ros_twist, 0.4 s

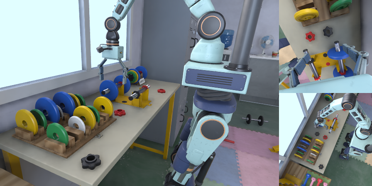R 472 38 140, 0 -1 -100, 100 -4 0, 128. Base. Camera 25 828 377, 33 -89 -31, -93 -36 5

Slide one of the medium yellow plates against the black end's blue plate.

twist: {linear: {x: -0.053, y: 0.226, z: 0.013}, angular: {x: 0.00, y: 0.00, z: 0.00}}
gripper: {position: 0.126}
cmd_vel: {linear: {x: 0.000, y: 0.000}, angular: {z: 0.000}}
